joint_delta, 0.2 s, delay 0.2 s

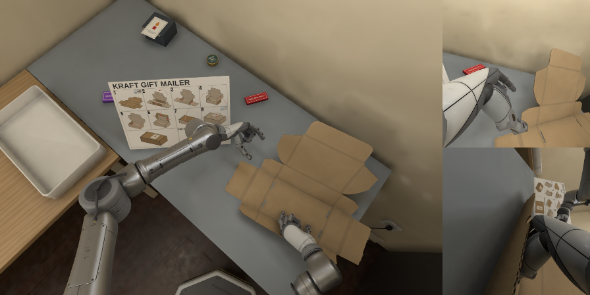R joints 15 30 -50 106 15 -40 -36, 582 -77 13, 65 -6 -75, 10 100 1, 57, tips 10 1 134, 12 100 135, 7 47 79, -11 44 71. L joints 49 44 -53 72 104 -32 24, 756 161 123, -14 -79 -60, -99 10 10, 52, tips 11 -4 134, 16 -97 136, 7 -47 80, -11 -44 72. Torso joints 835. Base. Camera 394 119 1026, 32 16 -93, 42 -91 -2

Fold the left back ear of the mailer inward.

R502499496491506498499502t500500500i503502500m500500500r500500500 L519448463399513362471500t501500500i499500500m500500500r500500500 B500500500
